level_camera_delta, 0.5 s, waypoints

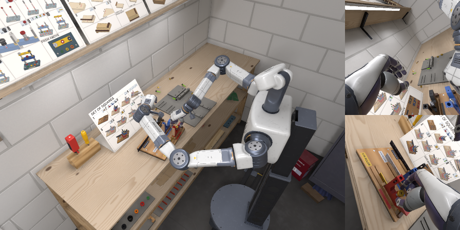R 20 1161 1083, 1 100 1, -100 1 -6, 13, tips 15 27 124, 15 67 125, 6 44 73, -10 40 64, -22 39 59. L -117 988 1108, 11 82 57, -16 58 -80, 18, tips 15 -31 124, 21 -64 125, 4 -63 125, -12 -64 122, -27 -66 110. Base. Camera 1253, 0 70 72, 100 1 0

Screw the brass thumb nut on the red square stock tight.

R500500500500484500490t500506500i500493500m501500501r500500501l500500500 L501501500500500500501t500500500i500499500l500500500 B500500500
